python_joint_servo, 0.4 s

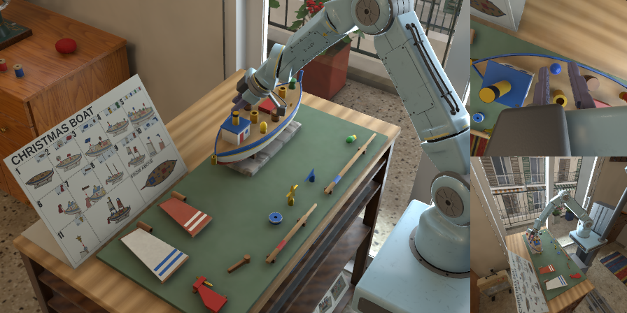R joints 21 42 11 99 55 19 -107, 685 -84 168, 57 22 -79, 50 -86 12, 26. Torso joints 574. Base. Camera -31 942 1054, 44 -62 -65, -82 -57 0
arm.servo_j([0.373, 0.726, 0.193, 1.733, 0.955, 0.330, -1.868])
arm.gripper.move(0.026)
torso.move(0.574)
base.move(0.000, 0.000, 0.000)

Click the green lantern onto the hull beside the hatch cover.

arm.servo_j([0.309, 0.645, 0.003, 1.792, 0.759, 0.480, -1.870])
